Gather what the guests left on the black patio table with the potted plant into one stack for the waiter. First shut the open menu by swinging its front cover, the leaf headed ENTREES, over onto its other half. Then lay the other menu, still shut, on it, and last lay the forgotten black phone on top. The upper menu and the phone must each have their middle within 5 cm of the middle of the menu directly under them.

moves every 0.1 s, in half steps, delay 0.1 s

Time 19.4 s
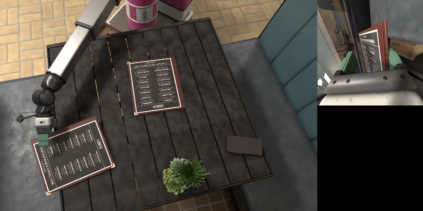C567 R384772322501550413479585549075e393748388

R507428479500500500460
R510436474500500500460
R508458481500500500460
R504484493500500500465
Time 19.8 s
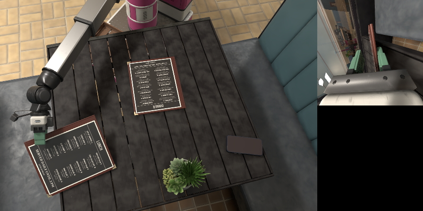C567 R386758318501550414479585549035e395735384

hold
R498498501
R498498501500500500500
hold
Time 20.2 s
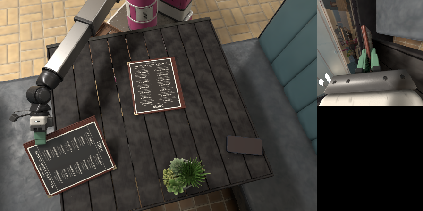C567 R386757317501550413478585548008e395734383

hold
R518462512500496500500
R542432524500488500500
R571438541500476498500
R587472551500468498500
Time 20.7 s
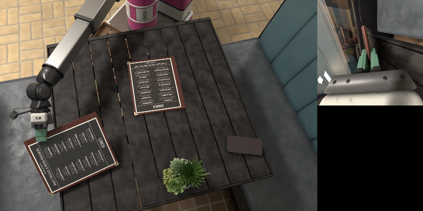C567 R390751320504550414476584548008e397727386

R595490557499462498500
R596496555499460498500
R596498555499460498500
R598498556499462498500
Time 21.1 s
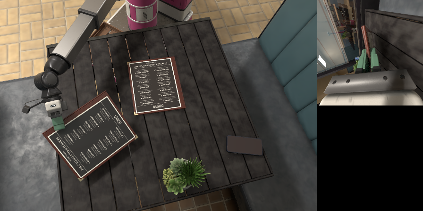C567 R409747331526550418465584540008e405724395

R597498558500462498500
R595498559500462498500
R595498559500460498500
R595498559499460498500
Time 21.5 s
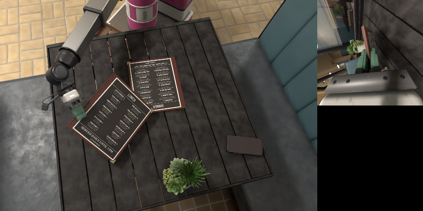C567 R429747343548550428455584529008e414724402

R595498559500460498500
R595498559500460498500
R595496559500460498500
R593496559500462498500
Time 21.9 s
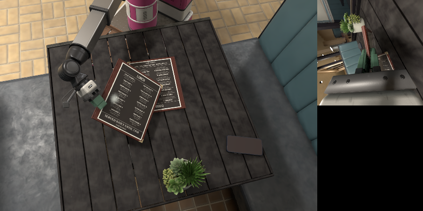C567 R449747355566550445449584515008e424724406

R593498561500462498500
R593498561500460498500
R591500560500462498500
R586506555500466498500
